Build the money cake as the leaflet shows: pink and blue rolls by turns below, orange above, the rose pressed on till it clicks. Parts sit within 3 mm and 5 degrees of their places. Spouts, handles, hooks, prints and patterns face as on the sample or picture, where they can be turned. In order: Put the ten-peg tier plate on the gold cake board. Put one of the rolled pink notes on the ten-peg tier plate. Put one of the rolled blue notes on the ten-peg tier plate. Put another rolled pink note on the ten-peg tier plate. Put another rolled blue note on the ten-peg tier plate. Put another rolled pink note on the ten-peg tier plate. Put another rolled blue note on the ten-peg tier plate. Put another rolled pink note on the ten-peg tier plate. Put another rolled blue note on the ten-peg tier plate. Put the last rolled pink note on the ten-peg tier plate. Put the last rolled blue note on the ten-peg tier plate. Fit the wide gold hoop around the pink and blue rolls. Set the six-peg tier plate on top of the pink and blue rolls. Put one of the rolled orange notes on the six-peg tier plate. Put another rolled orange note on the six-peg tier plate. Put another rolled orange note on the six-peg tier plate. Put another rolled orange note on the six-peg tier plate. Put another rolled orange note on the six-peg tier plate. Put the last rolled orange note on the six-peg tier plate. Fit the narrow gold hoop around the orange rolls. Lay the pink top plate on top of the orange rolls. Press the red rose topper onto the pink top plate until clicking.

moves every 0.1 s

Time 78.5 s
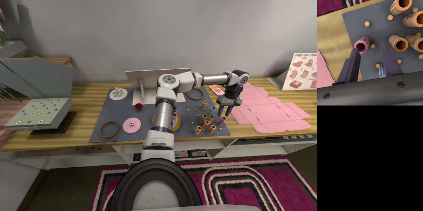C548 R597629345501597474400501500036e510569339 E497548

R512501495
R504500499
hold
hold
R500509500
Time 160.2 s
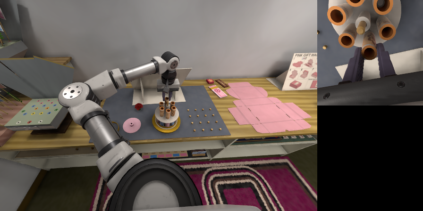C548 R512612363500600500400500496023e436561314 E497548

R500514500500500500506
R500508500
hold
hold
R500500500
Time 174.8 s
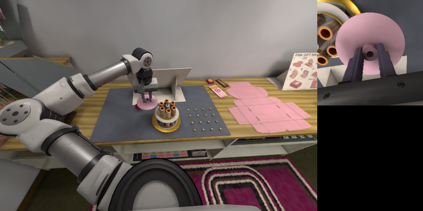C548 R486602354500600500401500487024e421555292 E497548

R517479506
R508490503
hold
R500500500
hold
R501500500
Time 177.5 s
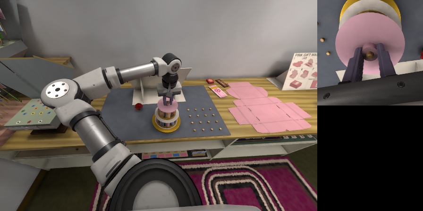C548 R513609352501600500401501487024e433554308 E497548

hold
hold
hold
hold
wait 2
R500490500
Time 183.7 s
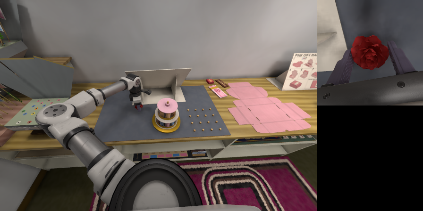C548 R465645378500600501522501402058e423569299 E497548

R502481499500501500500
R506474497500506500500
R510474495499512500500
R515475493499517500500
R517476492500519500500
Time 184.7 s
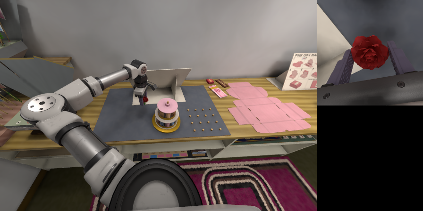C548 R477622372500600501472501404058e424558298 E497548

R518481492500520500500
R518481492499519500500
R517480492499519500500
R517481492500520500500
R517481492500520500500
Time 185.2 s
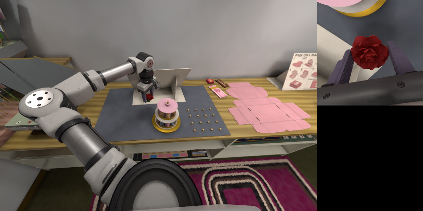C548 R486612368500600500441501419058e426554300 E497548

R518481492500520500500
R517480492500520500500
R517481492500520500500
R517481492500519500500
R518481492500519500500
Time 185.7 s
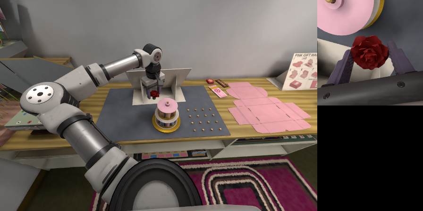C548 R495603364500600501417501445058e428551302 E497548

R518481492499519500500
R516482492499519500500
R515483493500518500500
R512487494500514500500
R509491496500509500500
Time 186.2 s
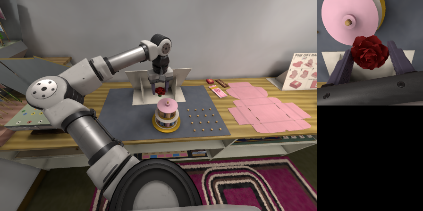C548 R502594360500600501404500472058e432549305 E497548

R504495498500505500500
hold
hold
hold
hold
R506501495
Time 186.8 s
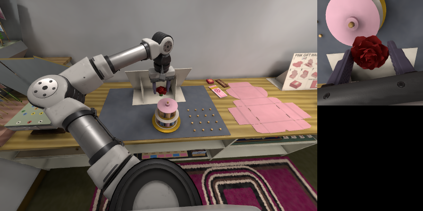C548 R504593359500600500403500478058e432549305 E497548

R513501490500499500500
R519502486
R519503486500499500500
R516505488
R511507492
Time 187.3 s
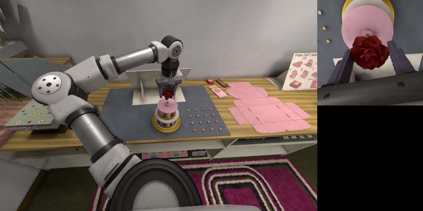C548 R511594353500600501403500476058e434547307 E497548

R506509495
R502510498
R500510500
R500510501
R500506500
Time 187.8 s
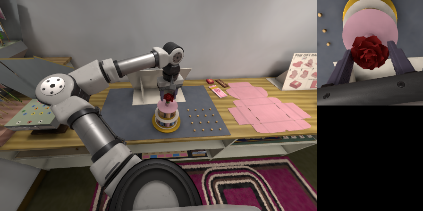C548 R513599352500600500403500476058e434549308 E497548

R500503500
hold
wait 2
R500502500
R500505500
R500507500
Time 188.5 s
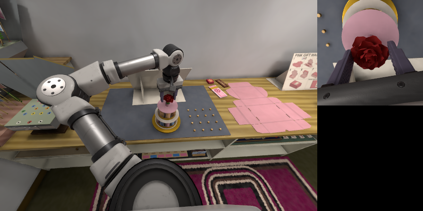C548 R513601352500600501403500476058e434550308 E497548

R500507500
R500510500
R500512500
hold
R500511500
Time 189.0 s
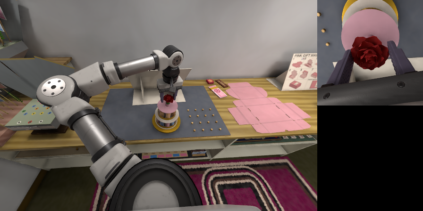C548 R513601352500600502403501476058e434551308 E497548

hold
R500511500
hold
R500508500
R500506500
R500503500
R500500500
R500499500
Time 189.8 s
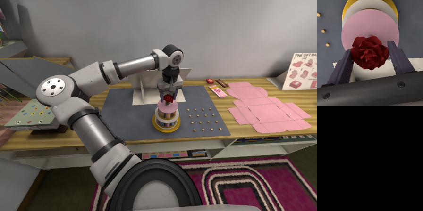C548 R513601352500600501403501476058e434551308 E497548

R500498500
hold
hold
R500499500500500500516
hold
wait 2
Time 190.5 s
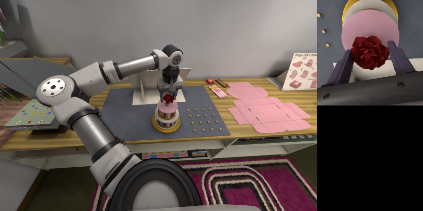C548 R513601352501600501403501476065e433551308 E497548

R500500500
hold
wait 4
R499501500
hold
hold
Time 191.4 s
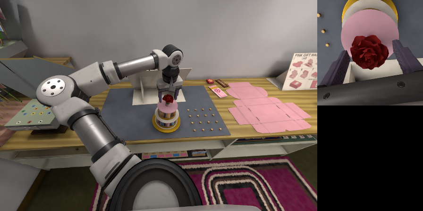C548 R513601352500600501403501476074e433551308 E497548

hold
R500490500
R501478500
R502465499
R504459497
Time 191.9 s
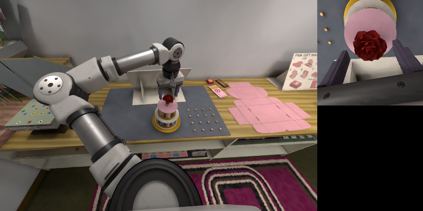C548 R513593352500600501403501476074e434547307 E497548

R513462490
R524471482
R533481475
R537488472
R531494476e517493511
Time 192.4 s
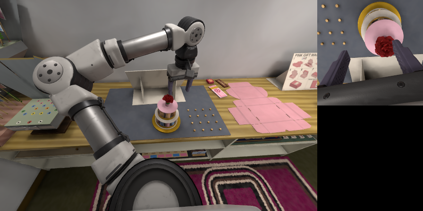C548 R523580344500600501403500476074e442538309 E497548

R522496483500500500500e513504514
R511498492e507508511
hold
hold
hold
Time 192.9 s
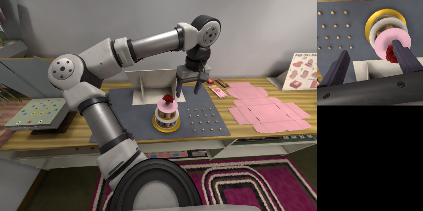C548 R531578338500600501403500476074e445539313 E497548

hold
hold
hold
hold
hold
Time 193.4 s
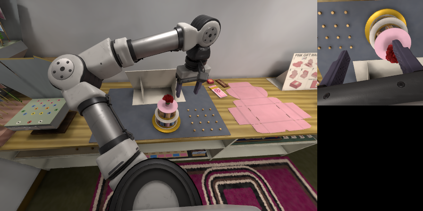C548 R531578338500600501403500476074e445539313 E497548

hold
hold
hold
hold
hold
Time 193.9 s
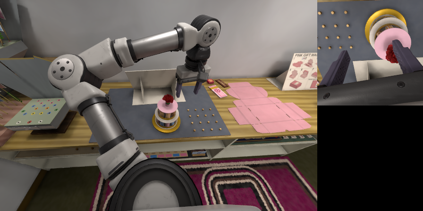C548 R531578338500600501403500476074e445539313 E497548

done
